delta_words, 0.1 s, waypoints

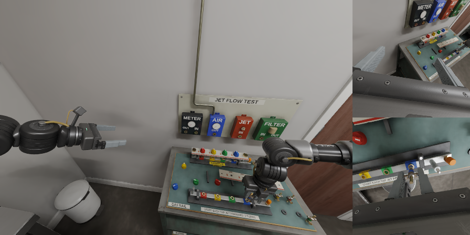R 349 606 261, 0 100 0, 99 0 -13, 29. L -245 327 367, 65 49 58, 67 -1 -74, 110. Base. Camera 713, 0 55 84, 100 0 0

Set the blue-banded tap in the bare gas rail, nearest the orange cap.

R down 8 tipaway 0 close 10 L right 0 B500500500
